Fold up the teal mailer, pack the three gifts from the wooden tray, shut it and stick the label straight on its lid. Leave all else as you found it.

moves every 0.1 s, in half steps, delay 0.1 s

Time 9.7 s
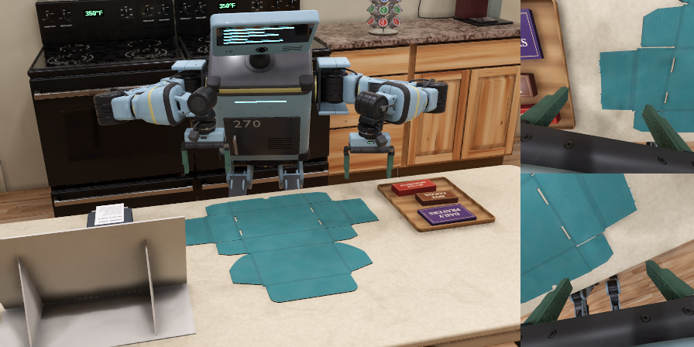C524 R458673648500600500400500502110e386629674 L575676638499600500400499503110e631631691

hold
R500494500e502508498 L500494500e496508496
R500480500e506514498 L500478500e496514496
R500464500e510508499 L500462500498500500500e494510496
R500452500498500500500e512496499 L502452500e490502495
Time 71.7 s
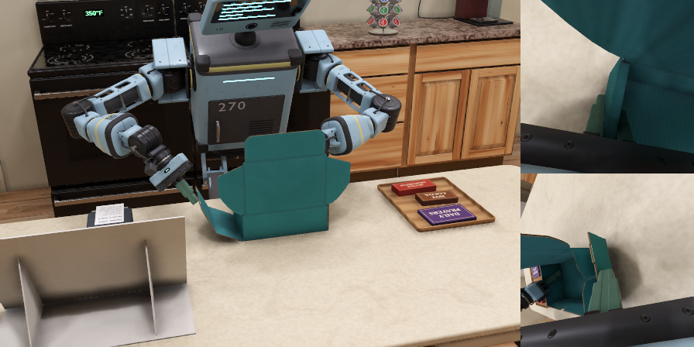C524 R454679610562573473422560483000e361638675 L541701621509591460402500479010e595644693

R502502498502500500540
R502504498500500500540
R500504498500500500540
R500504498500500500540
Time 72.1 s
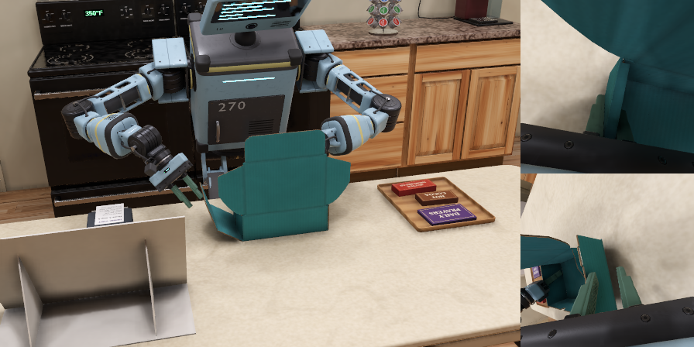C524 R454679610562574473422560484028e361638675 L540701621509591460402500479010e595644693

R502502498500500500528
hold
hold
R506502498500500498500
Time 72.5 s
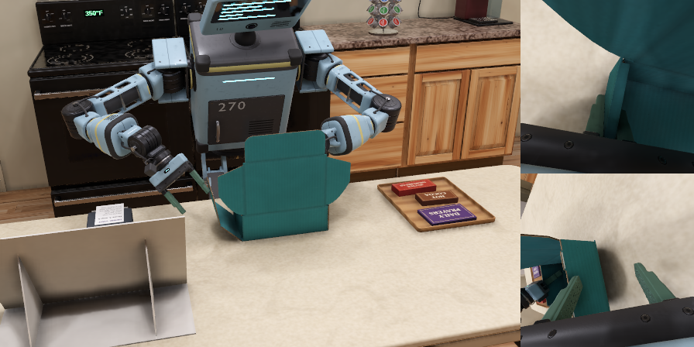C524 R454679610563573473422560483078e361638675 L540701621509591460402500479010e595644693

R530496500499502490500
R556492502499504482500
R571494505501504482500e525514480
R571498505503502486500
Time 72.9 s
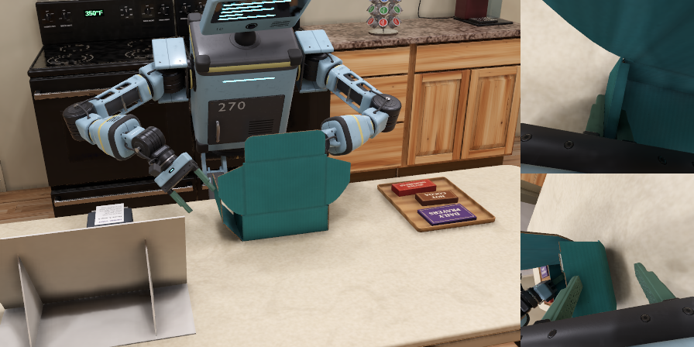C524 R458678611566570472425564484078e362640674 L540701621509591460402500479010e595644693

R565500505
R560506503
R556512504500500500500
R552518502
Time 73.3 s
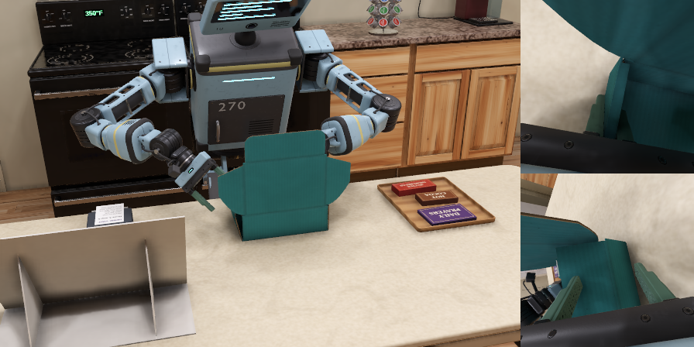C524 R474677612572564472431571485078e370643669 L540701621509591460402500479010e595644693

R544524501498500504500
R538526499497500510500
R536526497497500518500
R534526497494500529500
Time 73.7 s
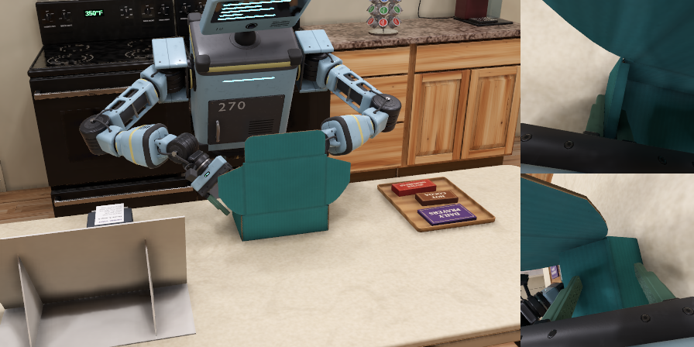C524 R484681613570566472429568484078e377647664 L540701621509591460402500479010e595644693

R520528496491500541500e557484461
R505532492490502551500e561474459
R487536487488502557500
R475540484489500559500
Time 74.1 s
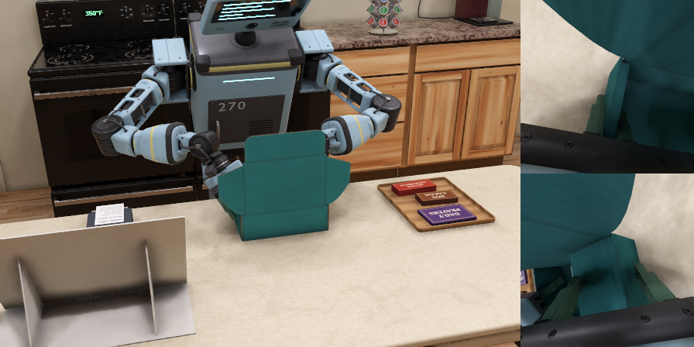C524 R489687612549581467413545481078e389645656 L540701621509591460402500479010e595644693

R475546484488500555500
R481550487490500549500
R487534493494500531500
R496512496
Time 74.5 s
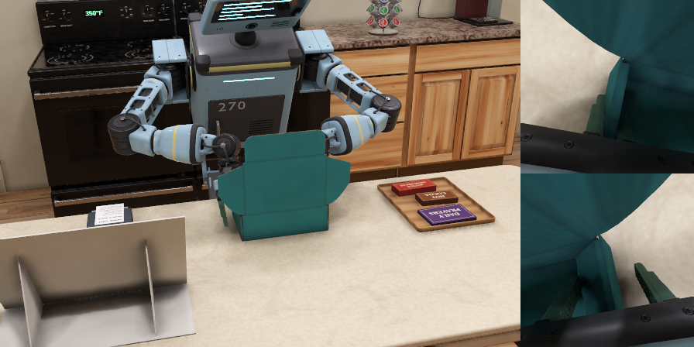C524 R484696609514590460402505479078e402642651 L540701621509591460402500479010e595644693

hold
hold
L500502498500500500500
hold
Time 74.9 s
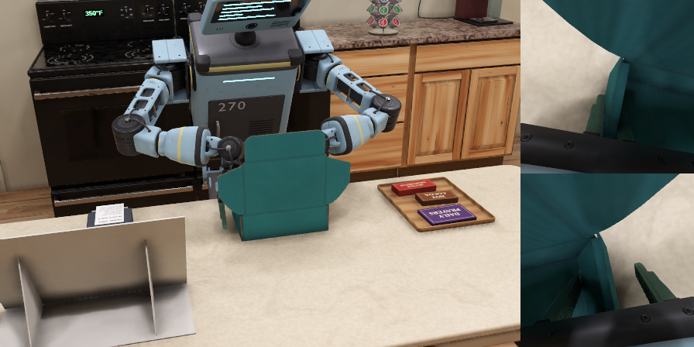C524 R484698609510591459402501479078e403643651 L540701621509591460402500479010e595644693

hold
hold
hold
L500500500500500500500
hold
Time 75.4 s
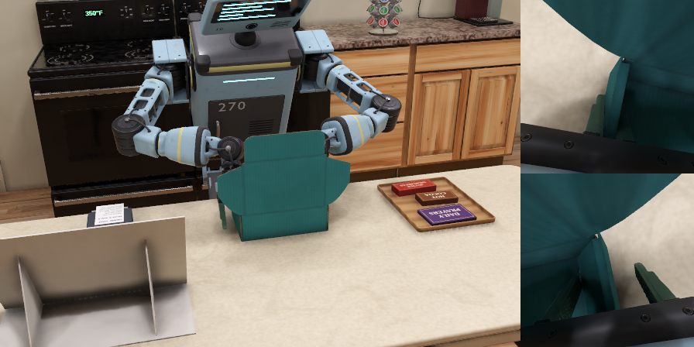C524 R483698609510591459402501479078e403642651 L540701621508591460402500480010e595644693

hold
hold
R498502500498500502460 L500500500500500500540
R498502500498500502460 L500500500500500500540
R500502500500500500460 L500500500498500498540
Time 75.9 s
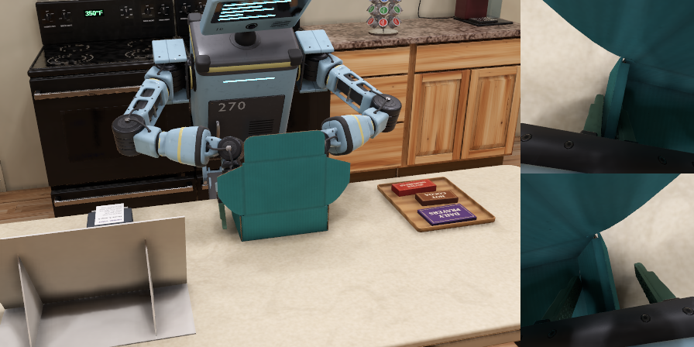C524 R483698609509590458402500479072e403642651 L540700621508592461402499480020e595644693

R500502500502500500460 L500502500498500498540
R498500500500500500460 L500504500500500500540
R500500500500500500468 L500504500500500500540
L500502500500500500535
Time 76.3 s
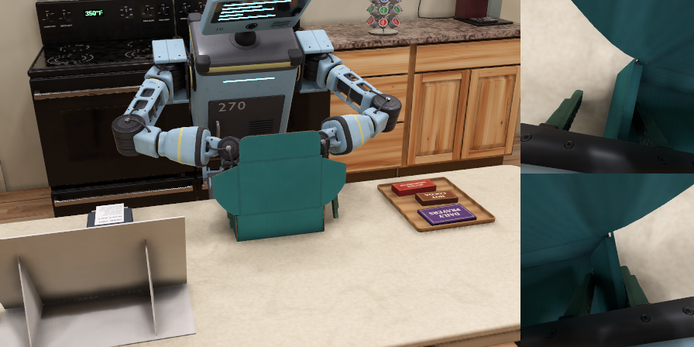C524 R483698609510591459402501479039e403643651 L540700621508591460402500480078e595644693

hold
L502504498
R500502500500500502500
hold
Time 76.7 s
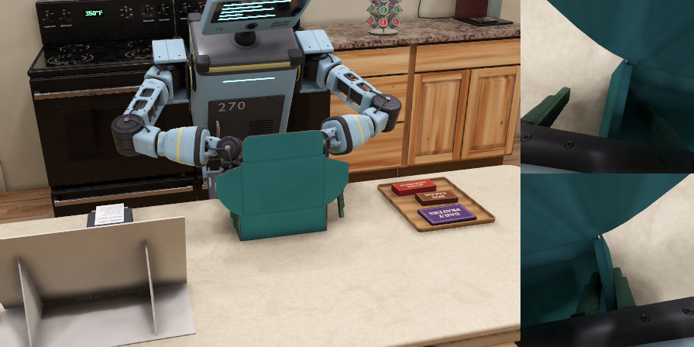C524 R483697609510591459402501479016e403643651 L540700621508592461402500480106e595644693

hold
L500502500
hold
R504504502500500500497
hold
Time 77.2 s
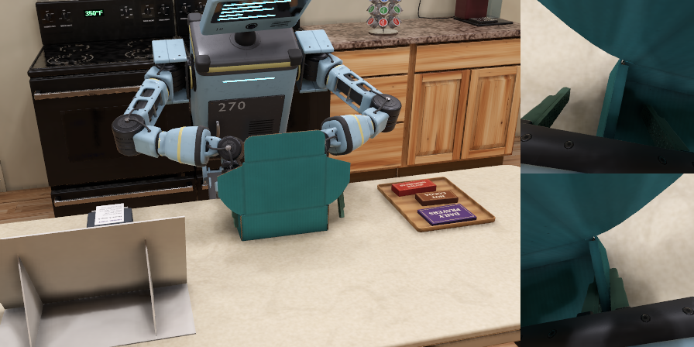C524 R483697609509591459402500479009e403642651 L540701621508592461402500479106e595644693

L500498500
R504508500 L497472512496500498500
R504516502 L494436529
R504524502 L499412536
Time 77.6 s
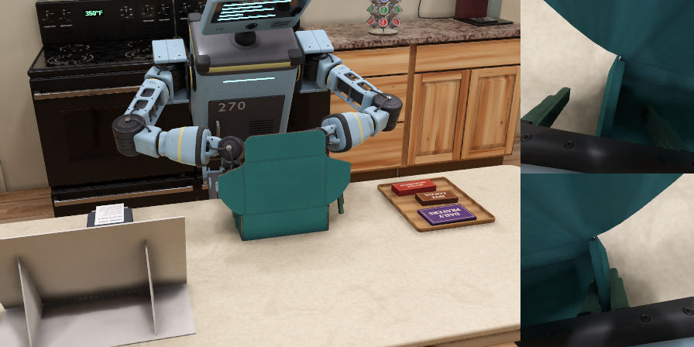C524 R483697609509591459402500479009e404642651 L540696623509591459402500480106e596643693

R502534502500500500508 L509410537e529456510
R502540502 L522430528502492502500e527462512
R502532500 L530458520504482506500e519480513
R502530500 L533472513505478508500e517486513
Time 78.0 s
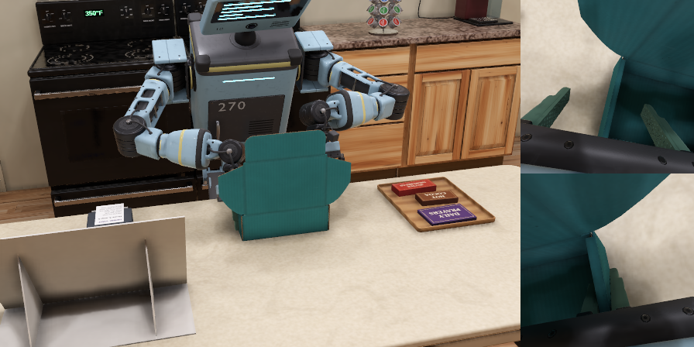C524 R483700609509591459402500479010e404644651 L543679630509591460403499475106e601635695

R502534500 L535476511506476506500
L539478513506476506500
L543484513507476508500
L549486512507474508500
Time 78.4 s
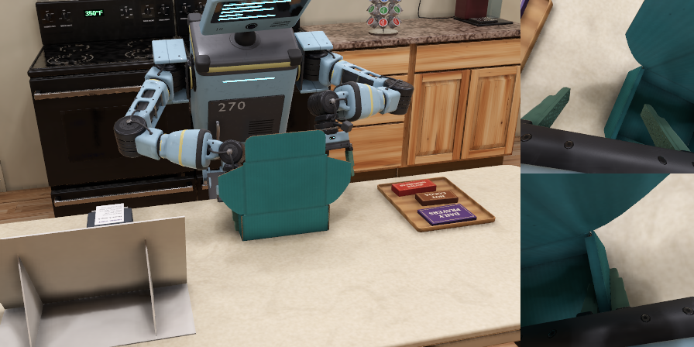C524 R483700609508591460402500479009e404644651 L551674634512593465409496458106e605633698

L549486510507474508500
L549486510505474508500
L549488510504474506500
R502532498 L549488512506474506500
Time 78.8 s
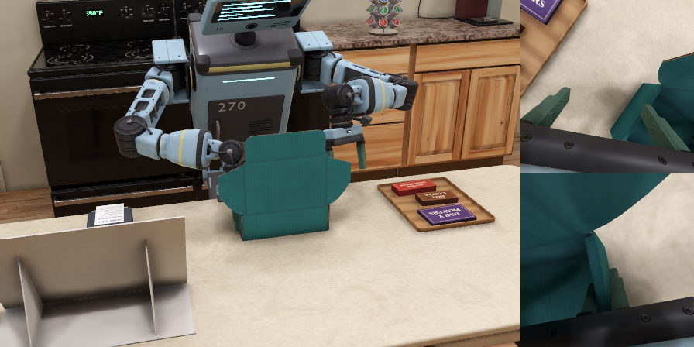C524 R483700609508591460402500480009e404644651 L561670637512595471420493441106e610632704

L549486510507476508500
L549488508507476508500e518484523
L549490508507474508500
L551490508506474506500
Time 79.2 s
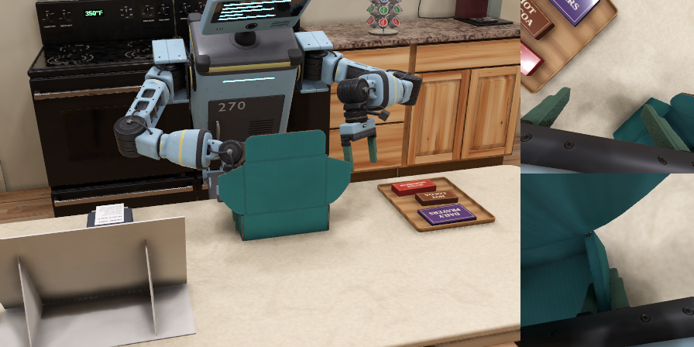C524 R483700609508591460402500480009e404644651 L572667640512597478433492426106e614630709

L551492508506474506500
L551492506507474508500
L553494506507474508500
L552494504505474508500
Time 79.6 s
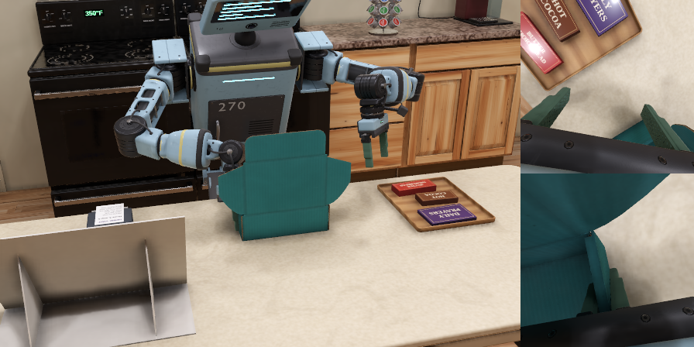C524 R483700609508591460402500480009e404644651 L583665642511598485449493414106e617628713

L552494504504476506500
L550494504506476506500
L552494504507474508500
L552492504507474508500
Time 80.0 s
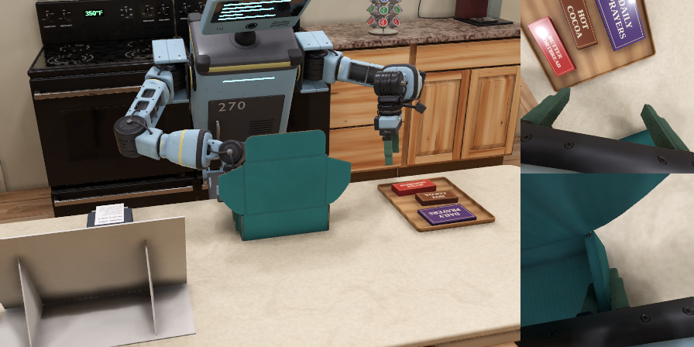C524 R483700609508591460402500480009e404644651 L593663643508599490464494407106e619627717

L550494504507474508500
L552494504504474506500
L552494504504476506500e507488511
L552494504507476508500e505486508
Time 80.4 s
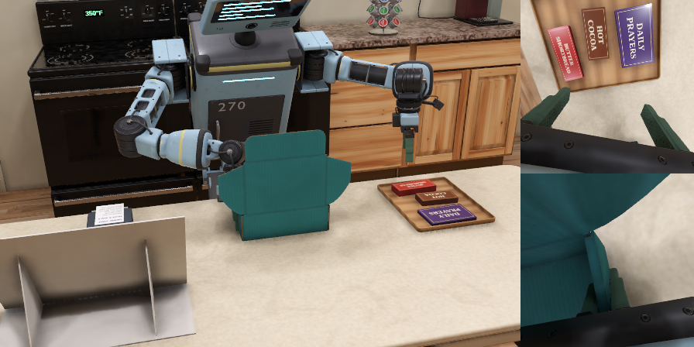C524 R483700609508591460402500480009e404644651 L606661645504600496486497401106e621626720

L550496504507476508500
L532498502504484504500
hold
hold
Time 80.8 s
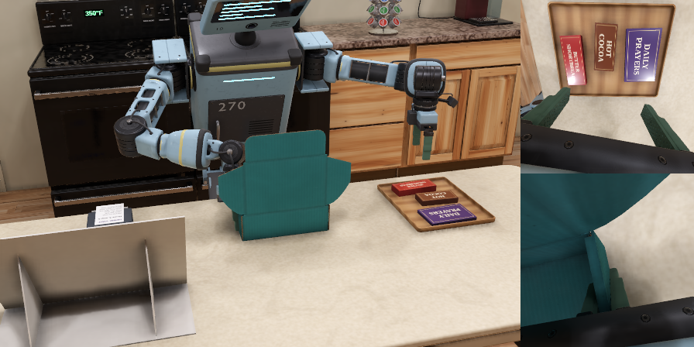C524 R483700609508591460402500480009e404644651 L614660646500600500500500400106e622624721

hold
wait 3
L502502494
hold
hold
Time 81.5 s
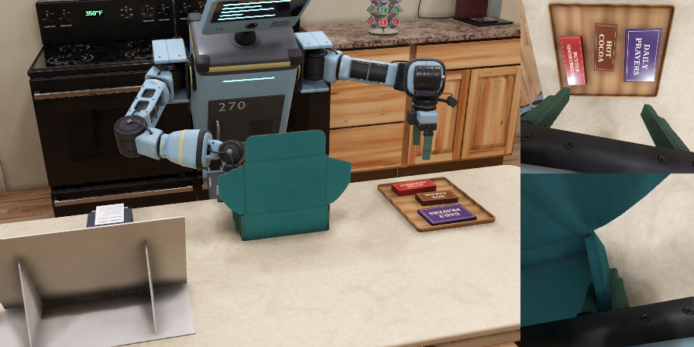C524 R483700609508591460402500480009e405644651 L614660646500600500500500400106e621624721

hold
R500502498500500500500
hold
R502502496 L500502498
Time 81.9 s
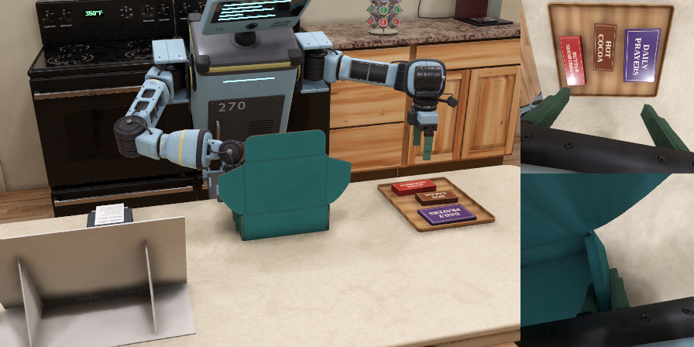C524 R484700609508592461402500479010e404644651 L614660646500600500500500400106e621624721

hold
hold
R500500500500500500500
hold
hold
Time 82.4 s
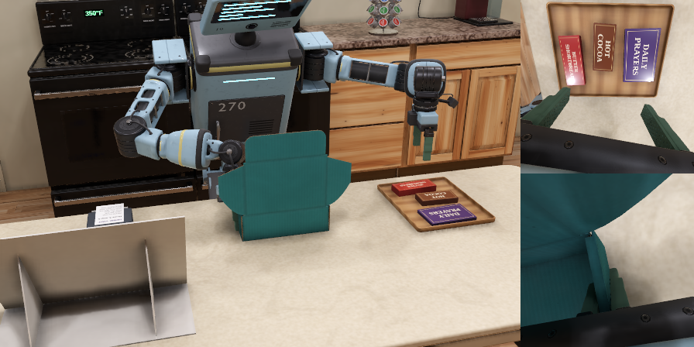C524 R483700609508592461402500480009e404644651 L614660646500600500500500400106e621624721

hold
R500500500500500500521 L520530474500490500497
R500496502498500500500 L540562449500480500500
R499478512496500498500 L547576438500478500500
R496454524 L549572438498478500500
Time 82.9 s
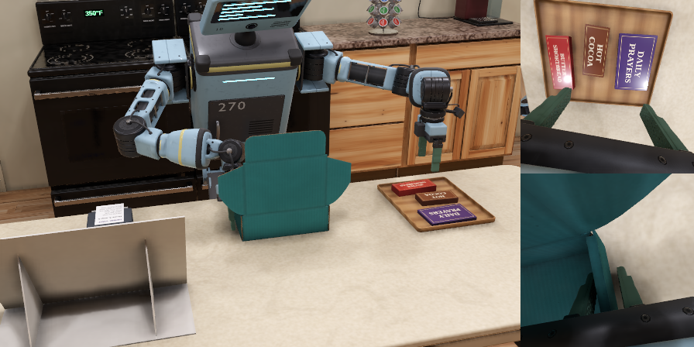C524 R483699610508591460402500480030e404644651 L620669639500600501510501400103e619626716

R492438527 L544564444498480500500
R492430525 L540560447498482498500
R486422521502500498500e480460496 L531546459500486498500
R473416520504498496500 L515522481
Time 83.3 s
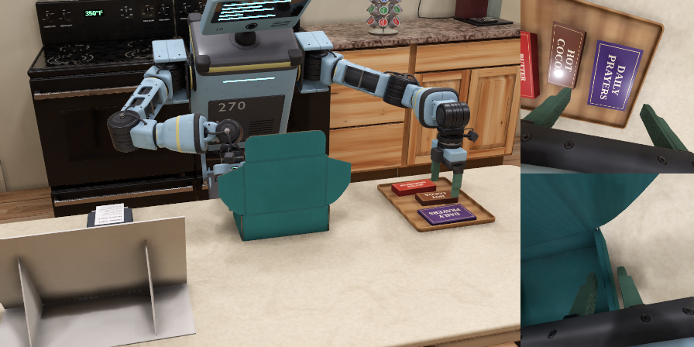C524 R482685615510591459402501479030e401639651 L629683627499600500524501403103e610630703

R461414517507498491500
R449422512513498487500
R442424506515498483500
R440430505515498481500
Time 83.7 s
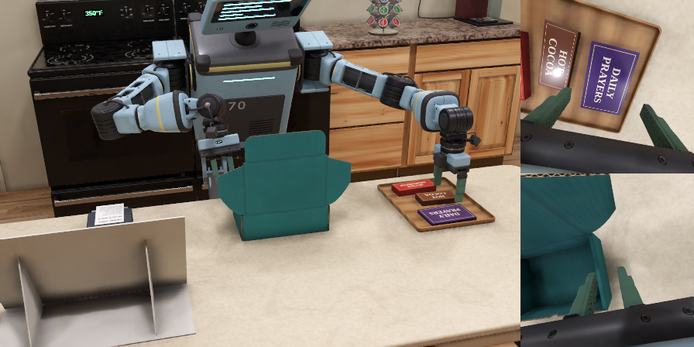C524 R472667618517592465403510479030e390631652 L630684626500600501525501403103e607630700

R438428505515498483500
R436428505515498483500e437470535
R438428503515500483500e443470535
R438428503515500483500
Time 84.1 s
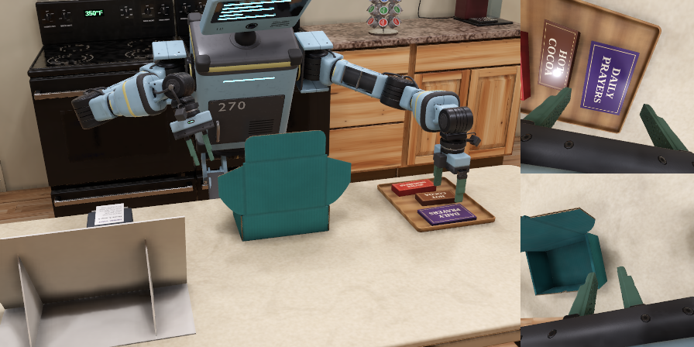C524 R458651620530592475406526479030e375625660 L630684626500600500525500403103e607630700

R452444502511498487500
R476474502506498494500
R496496500
hold
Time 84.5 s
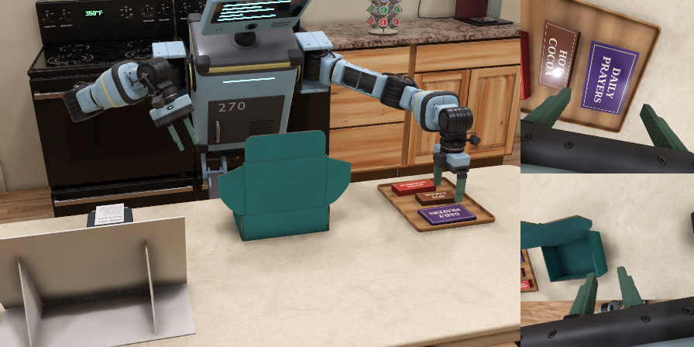C524 R450641620538591482408534480030e368622665 L630684626500600500525500403103e607630700

hold
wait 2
R500500500 L500498502
L500498504
hold
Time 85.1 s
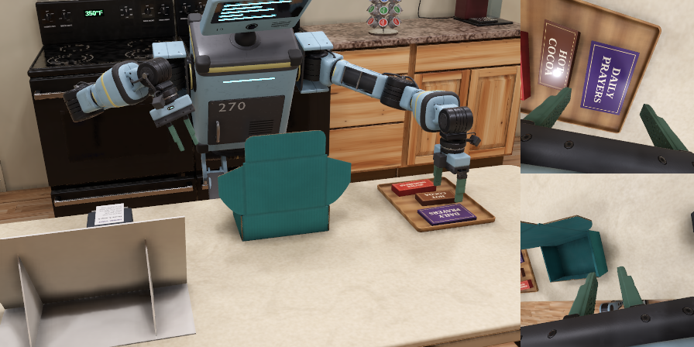C524 R451642620538591482408534480030e368622665 L630684626500600501525500403103e607630700

hold
hold
L502536502500500500497
L504572506
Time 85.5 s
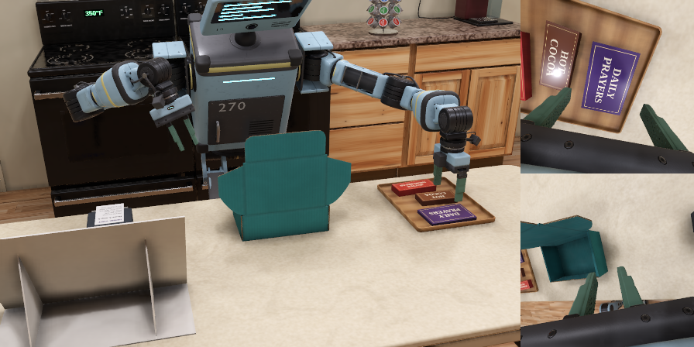C524 R451642620538591482408534480030e368622665 L630684626500600500525500403102e608630701

R500500500 L504578506
L502564502498502500500
L502546500
L500530500500500500500
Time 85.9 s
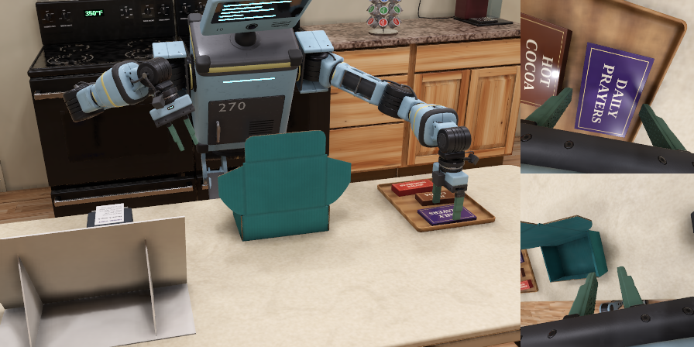C524 R450642620538591482408534480030e368622665 L630700627500600500524500403100e606637701

L500516498
hold
hold
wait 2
L502500498500500500488
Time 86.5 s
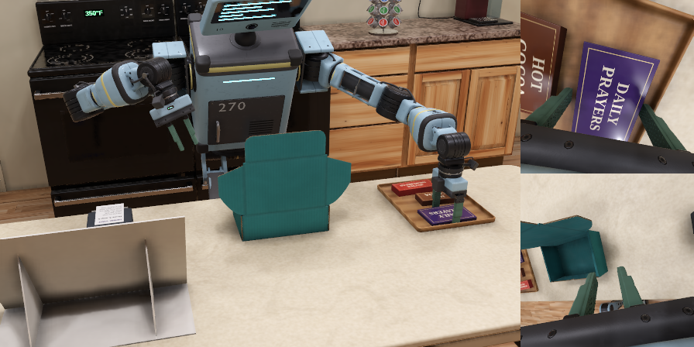C524 R450641620538591482408534480030e368622665 L630703627500600500525500403100e605638700

L502500496
hold
L500496498
L500480500e508484503
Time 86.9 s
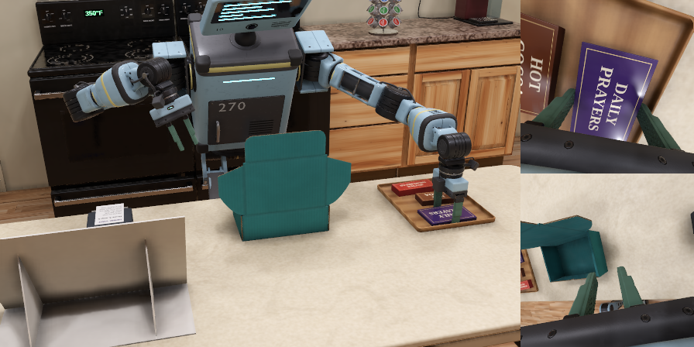C524 R450642620538591482408534480030e368622665 L631703627500600500525500403090e604638699

L498458500
L488430501
L478420500
L484444501
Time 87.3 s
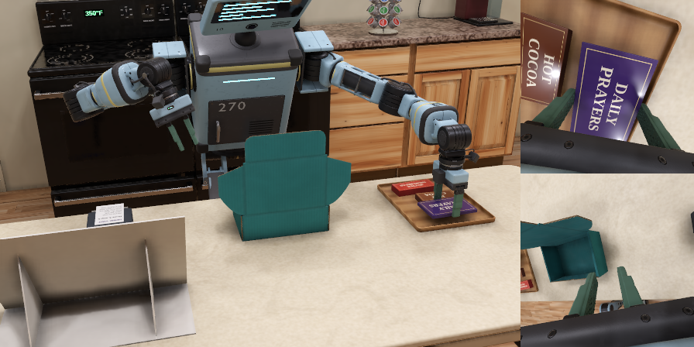C524 R451642620538591482408534480030e368622665 L630694627500600500525500403090e607634701

L494480500
hold
hold
L458472505500500500494
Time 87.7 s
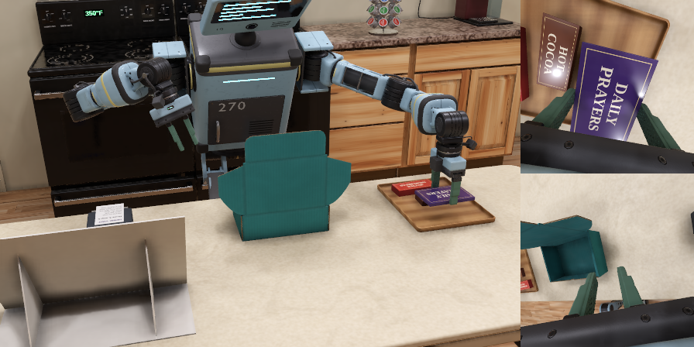C524 R450642620538591482408534480030e368622665 L628687627500600500525500403090e609632702

L417444511500502500500
L391448519
L379468523500504500500e514502519
L376486526e507504511
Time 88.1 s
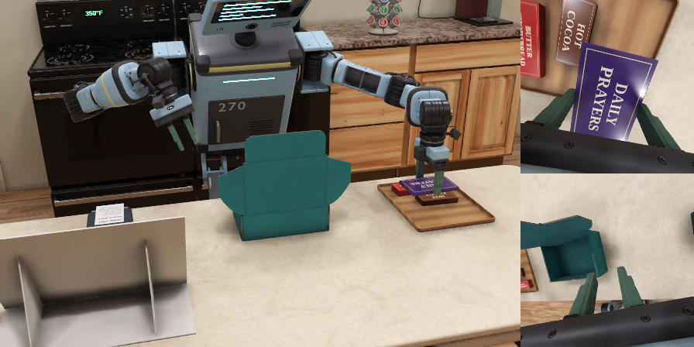C524 R450641620538591482408534480030e368622665 L613679629500600500524500403090e612631706

L372494528e498508498
L368498526502502502500e489514489
L369498524502504500500e480514477
L370500510e467512460
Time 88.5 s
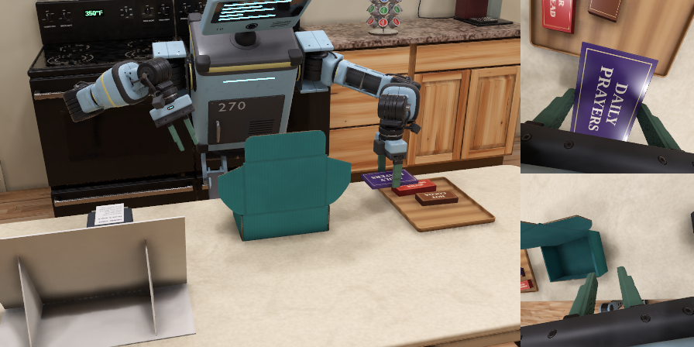C524 R450642620538591482408534480030e368622665 L585676634500600500522500402090e612633707

L369500492e452512446
L368500478e437510435
L371498472e427506433
L371500470e419502434
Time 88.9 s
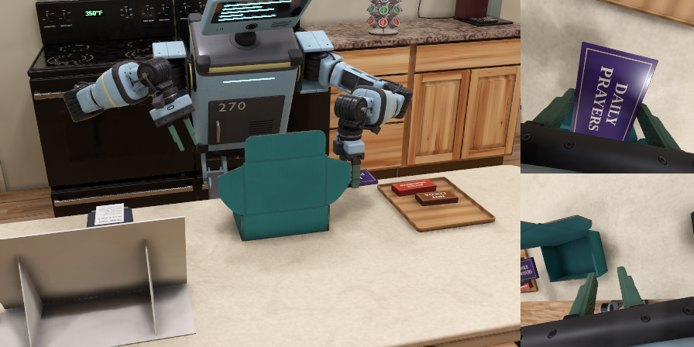C524 R450642620538591482408534480030e368622665 L557676634500600501521501402090e602636696

L373500470
L373500470
L375502472
L398536476
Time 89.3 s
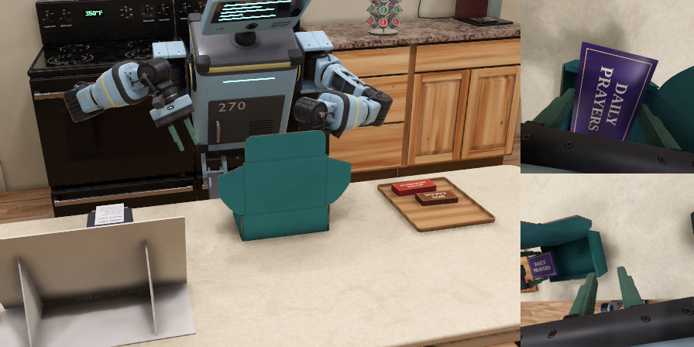C524 R450642620538591482408534480030e368622665 L529676628500600501521501402090e582636682

L424576482498502502500e439528485
L461604491e470542502
L488612497e485550511
L500590500
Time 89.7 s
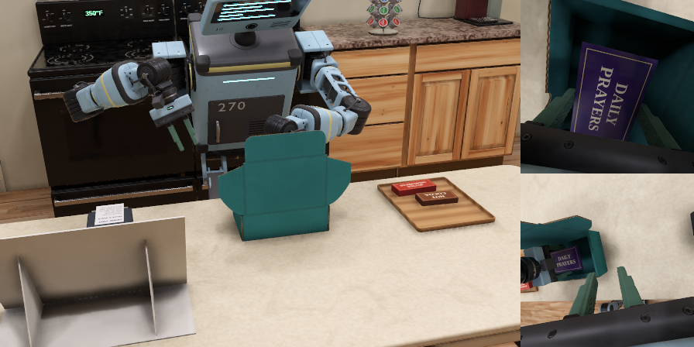C524 R450642620538591482408534480030e368622665 L511690624500600501520501402090e567641677

L502554500
L502522500
hold
hold
